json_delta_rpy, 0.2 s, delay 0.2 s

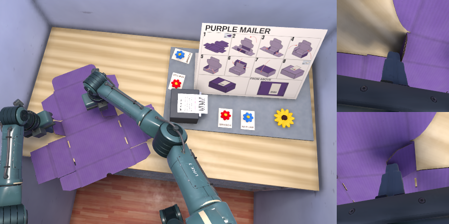R 606 -59 58, 1 15 -99, 2 -99 -15, 0. L 601 148 56, 0 -12 -99, 2 -99 12, 0. Base. Camera 193 -166 1026, 29 -12 -95, -40 -91 -1

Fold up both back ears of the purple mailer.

{"right": {"position": {"x": 0.7, "y": 8.4, "z": -14.6}, "rotation": {"roll": 2.0, "pitch": -0.2, "yaw": 0.0}}, "left": {"position": {"x": -0.3, "y": -8.5, "z": -14.0}, "rotation": {"roll": -2.2, "pitch": -0.5, "yaw": 0.1}}}
